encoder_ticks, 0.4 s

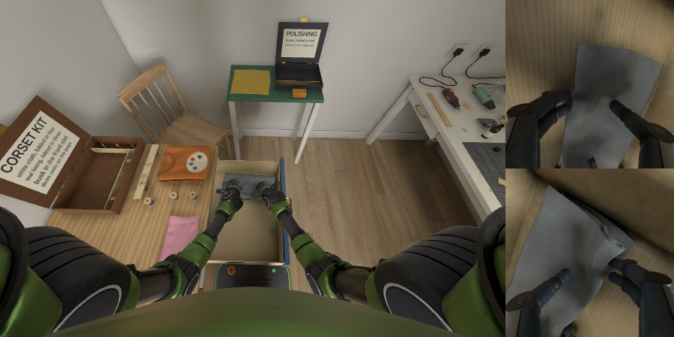R joints -23 -2 73 10 -19 158, 501 -55 672, 24 0 -97, -81 -56 -20, 53, tips 0 -36 145, 12 34 146, -12 34 146. L joints -24 -2 72 -50 -28 -117, 509 90 672, 24 0 -97, 97 5 24, 55, tips 0 37 145, 12 -35 146, -12 -34 146. Torso joints 658. Base. Head 0 60. Camera 99 0 1647, 50 0 -87, 0 -100 0
1791,2023,2877,2163,1834,3842,53,0,-36,145,12,34,146,-12,34,146,1778,2024,2869,1482,1732,720,55,0,37,145,12,-35,146,-12,-34,146,658,0,0,2048,2047,2731

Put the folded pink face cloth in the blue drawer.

1791,2019,2887,2165,1808,3848,52,0,-36,146,12,34,146,-12,34,146,1779,2022,2878,1528,1718,676,52,0,35,145,12,-34,146,-12,-35,146,658,0,0,2048,2049,2731
